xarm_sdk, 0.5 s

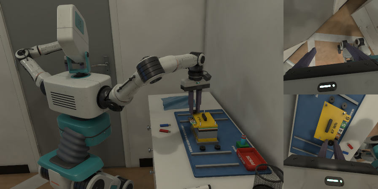R 261 -547 117, 0 0 -100, -73 69 0, 23. L 334 338 157, 0 0 -100, 0 -100 0, 128. Base. Camera -716 -867 610, 79 50 -37, 52 -85 -6
right.set_servo_cartesian([260.7, -546.9, 117.0, -180.0, 0.0, -133.4])
right.set_gripper_position(155)
left.set_servo_cartesian([334.4, 337.7, 157.5, -180.0, 0.0, 0.1])
left.set_gripper_position(850)
base.move(0.0, 0.0, 0.0)

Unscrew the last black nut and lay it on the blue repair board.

right.set_servo_cartesian([260.9, -547.0, 117.1, -180.0, -0.1, -65.8])
right.set_gripper_position(115)
left.set_servo_cartesian([334.1, 338.0, 157.5, -180.0, 0.0, 0.1])
base.move(-0.2, 0.0, 0.0)
